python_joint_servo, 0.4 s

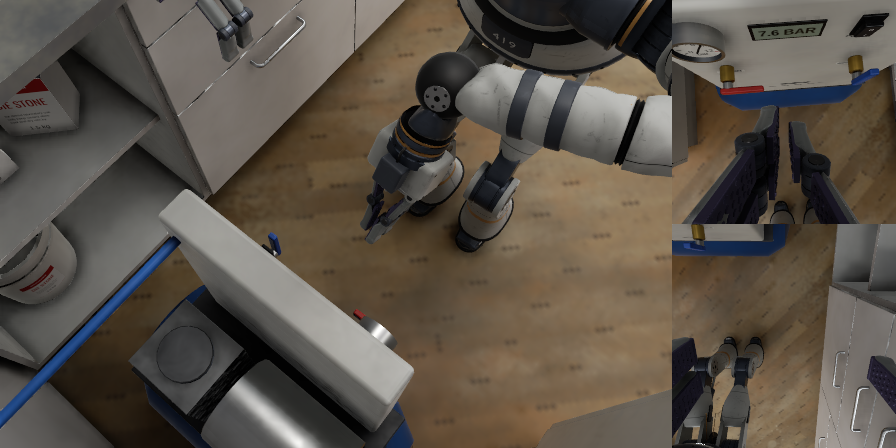R joints 163 41 70 77 -60 -109 35, 448 -266 992, 0 0 -100, 0 -100 0, 120. L joints 151 23 73 107 -86 -72 79, 474 44 856, 41 -4 -91, -8 -100 1, 7. Torso joints 337. Camera 748 213 1616, -29 -25 -92, -63 77 -1
right.servo_j([2.849, 0.708, 1.228, 1.337, -1.041, -1.896, 0.613])
right.gripper.move(0.120)
left.servo_j([2.628, 0.395, 1.272, 1.869, -1.506, -1.258, 1.379])
left.gripper.move(0.007)
torso.move(0.337)

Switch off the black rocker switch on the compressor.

right.servo_j([2.850, 0.708, 1.229, 1.336, -1.041, -1.897, 0.612])
left.servo_j([2.554, 0.178, 1.153, 1.929, -2.001, -1.134, 1.789])
left.gripper.move(0.000)
